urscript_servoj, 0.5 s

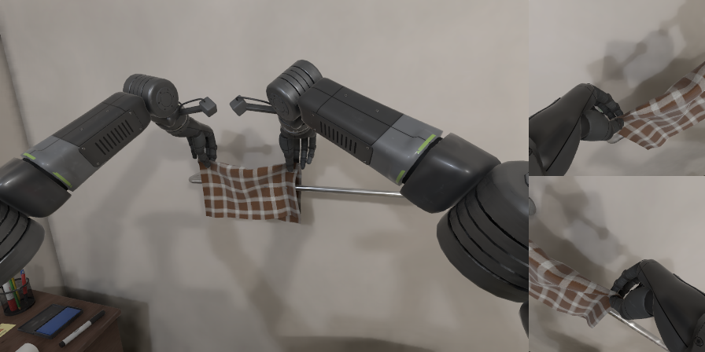R joints 120 -1 -82 44 65 -81 49, 644 -1 1417, 28 -3 -96, 96 -8 28, 0, tips 16 46 122, 21 61 124, 4 60 125, -13 57 122, -28 59 110. L joints 114 27 -75 51 77 -72 15, 673 216 1415, 28 -5 -96, -94 17 -29, 0, tips 16 -49 122, 21 -63 125, 4 -64 124, -12 -60 122, -27 -63 109. Torso joints 391. Base. Head 6 14. Camera 93 7 1538, 96 10 -25, 10 -100 0
servoj([2.0892, -0.0186, -1.4349, 0.7636, 1.1265, -1.4152, 0.8502]) # right
rq_move(255) # right
set_thumb([0.016, 0.046, 0.122]) # right
set_index([0.021, 0.061, 0.124]) # right
set_middle([0.004, 0.060, 0.125]) # right
set_ring([-0.013, 0.057, 0.122]) # right
set_little([-0.028, 0.059, 0.110]) # right
servoj([1.9968, 0.4770, -1.3032, 0.8914, 1.3422, -1.2547, 0.2571]) # left
rq_move(255) # left
set_thumb([0.016, -0.049, 0.122]) # left
set_index([0.021, -0.063, 0.125]) # left
set_middle([0.004, -0.064, 0.124]) # left
set_ring([-0.012, -0.060, 0.122]) # left
set_little([-0.027, -0.063, 0.109]) # left
set_torso([0.391])
set_base([0.000, 0.000, 0.0000])
set_head([0.1000, 0.2495])

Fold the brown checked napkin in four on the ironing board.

servoj([2.1312, 0.1141, -1.4137, 1.1234, 1.1031, -1.5207, 1.0340]) # right
rq_move(254) # right
set_thumb([0.015, 0.047, 0.121]) # right
set_middle([0.004, 0.059, 0.124]) # right
set_ring([-0.013, 0.056, 0.122]) # right
servoj([2.0436, 0.6628, -1.3196, 1.2405, 1.3435, -1.2946, 0.4309]) # left
rq_move(254) # left
set_thumb([0.016, -0.050, 0.122]) # left
set_middle([0.004, -0.065, 0.125]) # left
set_ring([-0.013, -0.061, 0.122]) # left
set_little([-0.028, -0.063, 0.109]) # left
set_torso([0.390])
